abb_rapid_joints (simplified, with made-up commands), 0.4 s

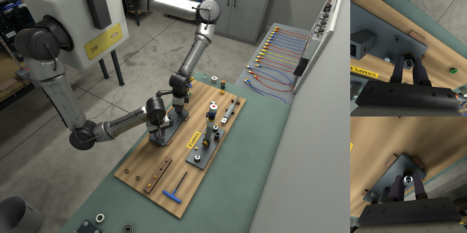R joints 15 13 -38 110 22 -113 80, 393 -96 65, -1 0 -100, -59 -80 1, 24. L joints 83 23 -127 109 68 -56 -66, 395 93 64, 0 0 -100, -32 95 0, 24. Torso joints 470. Base. Camera 754 -534 865, -33 54 -77, 86 51 -1
T_ROB_R: MoveAbsJ [15.2,13.3,-37.6,109.7,21.7,-113.2,80.1], v10, fine, tool0;
T_ROB_R: g_MoveTo 24.3;
T_ROB_L: MoveAbsJ [83.4,22.9,-126.9,109.3,68.1,-55.7,-66.1], v10, fine, tool0;
T_ROB_L: g_MoveTo 24.1;
Set_torso [470.5];
Set_base [0.0,0.0,0.0];

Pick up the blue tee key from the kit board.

T_ROB_R: MoveAbsJ [23.4,22.5,-41.6,109.1,34.2,-109.7,77.5], v150, fine, tool0;
T_ROB_L: MoveAbsJ [84.7,27.2,-123.7,112.8,69.3,-59.3,-49.6], v80, fine, tool0;
T_ROB_L: g_MoveTo 40.1;
Set_base [-0.1,-0.1,0.0];
